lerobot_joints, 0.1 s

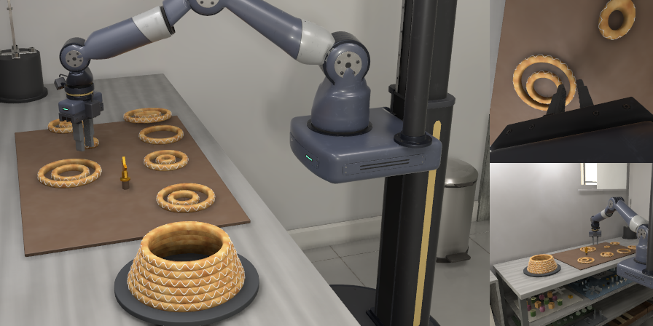R joints 12 67 42 0 71 33, 679 -134 65, 0 0 -100, -71 -71 0, 24. Torso joints 526. Base. Camera 808 1578 725, -28 -88 -39, -95 30 0
{"j1.pos": 12.3, "j2.pos": 67.5, "j3.pos": 41.9, "j4.pos": 0.1, "j5.pos": 70.6, "j6.pos": 32.7, "grip.pos": 22, "t1.pos": 526.5, "forward.pos": 0.0, "left.pos": 0.0, "turn_left.pos": 0.0}

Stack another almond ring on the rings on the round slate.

{"j1.pos": 12.5, "j2.pos": 68.6, "j3.pos": 41.5, "j4.pos": 0.0, "j5.pos": 69.8, "j6.pos": 32.6, "grip.pos": 22, "t1.pos": 526.5, "forward.pos": 0.0, "left.pos": -0.3, "turn_left.pos": 0.0}
